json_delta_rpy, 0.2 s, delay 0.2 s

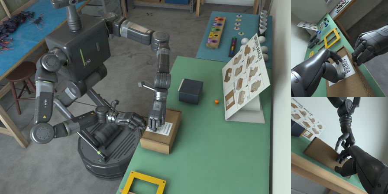R 477 -113 840, 76 21 -62, 60 15 79, 14, tips 15 32 125, 24 61 126, 6 61 125, -10 40 66, -21 39 60. L 547 -96 886, 1 0 -100, -28 96 0, 35, tips 15 -22 124, 24 -72 125, 6 -72 125, -10 -40 67, -22 -39 60. Base. Camera 1013 -687 1825, -46 54 -70, 81 58 -9

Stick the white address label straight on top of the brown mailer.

{"left": {"position": {"x": -5.1, "y": -1.5, "z": -0.3}, "grip": 0.38, "middle": {"middle_x": 0.1, "middle_y": -1.1, "middle_z": 0.1}}}
